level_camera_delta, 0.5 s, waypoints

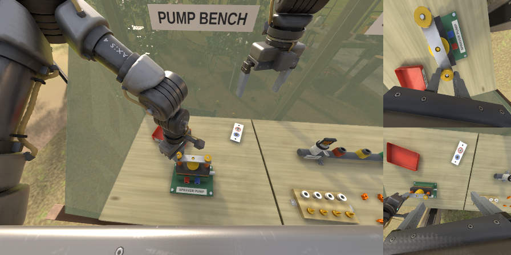R 200 220 333, 0 100 0, 98 0 22, 110. L -52 453 239, 0 100 0, -62 0 -79, 29. Base. Head 0 50. Camera 649, 0 77 64, 100 0 0

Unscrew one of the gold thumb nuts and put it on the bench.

R500500500500500500500 L500497500500378500471 B500500500
